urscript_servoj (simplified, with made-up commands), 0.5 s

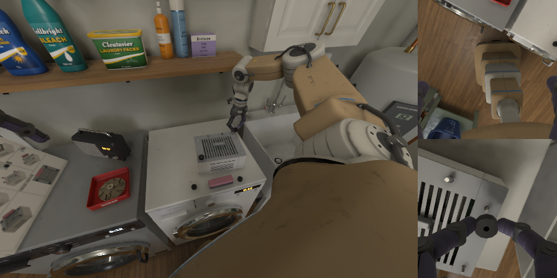R joints 112 60 -134 69 -69 19 -155, 380 -569 165, 1 0 -100, -28 -96 -1, 20, tips 0 -19 145, 0 17 146. L joints 155 -10 -146 72 -37 80 -92, 398 95 486, 0 0 -100, 0 -100 0, 126, tips 0 75 146, 0 -74 147. Torso joints 622. Base. Head -45 44. Camera 74 -61 645, 51 -51 -70, -71 -71 0
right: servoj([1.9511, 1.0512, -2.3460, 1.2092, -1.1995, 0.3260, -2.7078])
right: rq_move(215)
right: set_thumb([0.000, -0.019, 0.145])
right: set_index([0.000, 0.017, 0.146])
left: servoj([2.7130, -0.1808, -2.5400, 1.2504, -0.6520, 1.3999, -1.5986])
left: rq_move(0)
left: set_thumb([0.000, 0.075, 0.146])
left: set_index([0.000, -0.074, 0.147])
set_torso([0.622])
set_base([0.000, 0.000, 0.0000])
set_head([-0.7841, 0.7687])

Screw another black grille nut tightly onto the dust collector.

right: servoj([1.8301, 1.0229, -2.2682, 1.1264, -1.1848, 0.3182, -2.7370])
right: rq_move(246)
right: set_thumb([0.000, -0.008, 0.141])
right: set_index([0.000, 0.001, 0.139])
left: servoj([2.7126, -0.1796, -2.5374, 1.2539, -0.6532, 1.3962, -1.5976])
set_base([0.000, 0.000, 0.0001])
